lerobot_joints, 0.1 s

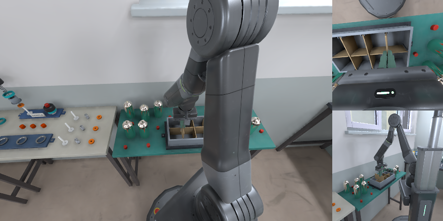R joints -72 34 110 0 35 20, 233 333 125, 0 0 -100, -79 61 0, 2. Torso joints 487. Base. Camera -119 61 745, 43 50 -75, 76 -65 0
{"j1.pos": -72.4, "j2.pos": 34.2, "j3.pos": 110.3, "j4.pos": 0.2, "j5.pos": 35.4, "j6.pos": 19.8, "grip.pos": 2, "t1.pos": 486.6, "forward.pos": 0.0, "left.pos": 0.0, "turn_left.pos": 0.0}

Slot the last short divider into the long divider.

{"j1.pos": -72.4, "j2.pos": 37.3, "j3.pos": 110.9, "j4.pos": 0.2, "j5.pos": 31.8, "j6.pos": 19.9, "grip.pos": 0, "t1.pos": 486.5, "forward.pos": 0.0, "left.pos": -0.1, "turn_left.pos": 0.0}
